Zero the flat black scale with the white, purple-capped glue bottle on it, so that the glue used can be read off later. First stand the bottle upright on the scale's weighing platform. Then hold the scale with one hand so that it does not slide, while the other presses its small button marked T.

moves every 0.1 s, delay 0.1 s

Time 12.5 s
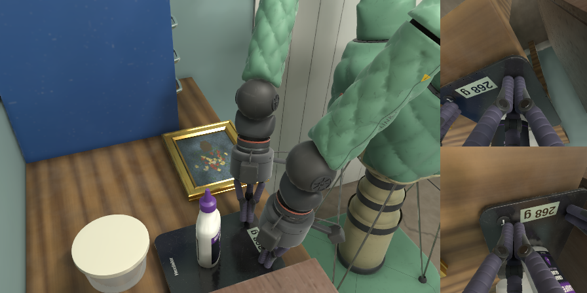C538 R513656388495594466578483440002e541539466 L521660363480598503535510407002e585530374

R512438528500500500540 L501493502
R514441534500500500540e511446533 L503478503500500501540
R514449534500500499540e510452533 L508458504500500500540
R513457531500500499540e509463528 L515440505499500501540
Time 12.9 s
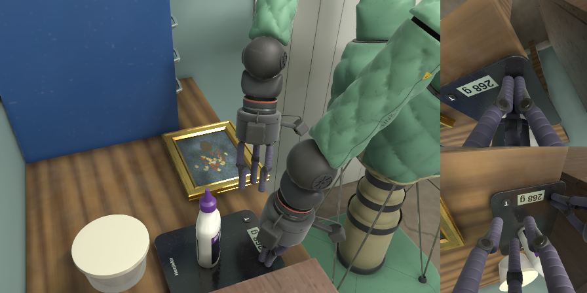C538 R515640394494594466578483440031e545523475 L521659363480598504535511407002e586529374

R509471521500500499540 L524436507500500500540
R505484512501500500531 L530439509500500500540
L529448509500500499540
L525457508500500500540
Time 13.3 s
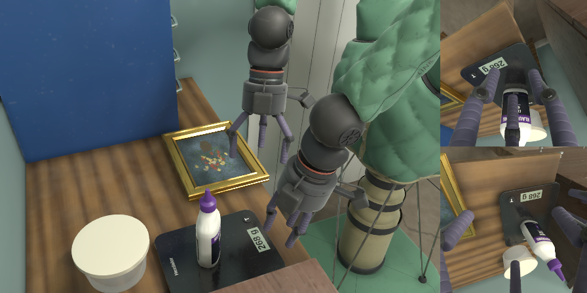C538 R518628402495594466578482440102e548513483 L528638365479598503535510407042e596515378

R501499501500500500500 L517471506500500500540
L509484503501500500540
L504493502501500499538
L501498501
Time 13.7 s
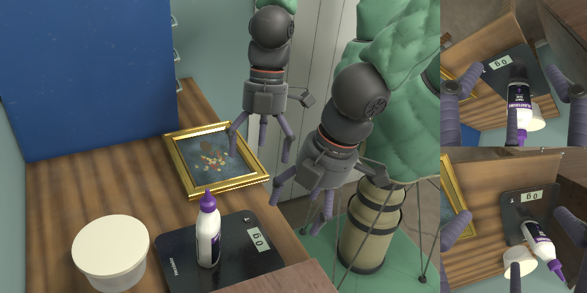C538 R518628402495594466578483440102e548513483 L534629367479598503535510407092e604506382

hold
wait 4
L501498501
L501497502
hold
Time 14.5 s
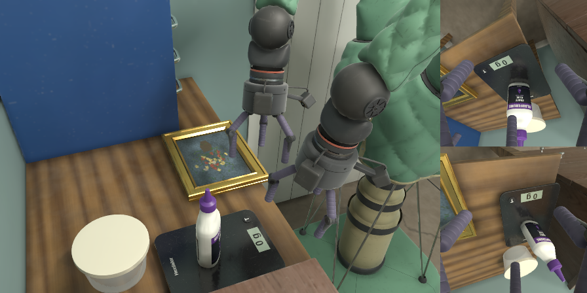C538 R518629402495594466578483440102e548513483 L534629367480598503535511407102e604506382

L501497502
hold
hold
hold
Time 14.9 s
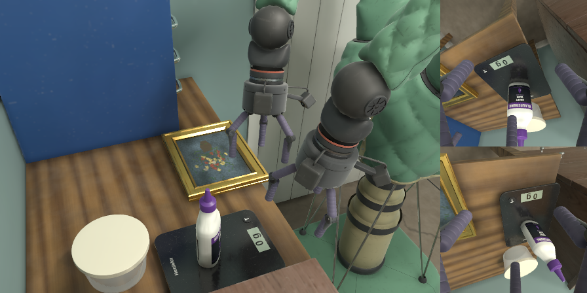C538 R518629402495594466578483440102e548513483 L534629367480598503535511407102e604506382

hold
hold
hold
hold
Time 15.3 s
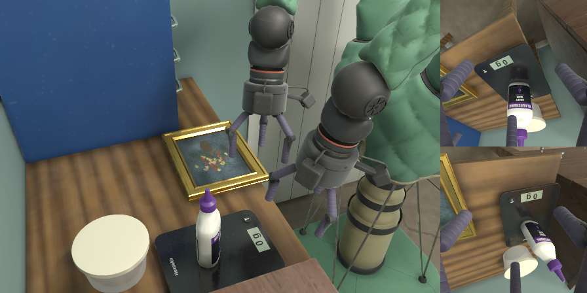C538 R518629402495594466578483440102e548513483 L534629367480598503535511407102e604506382

done
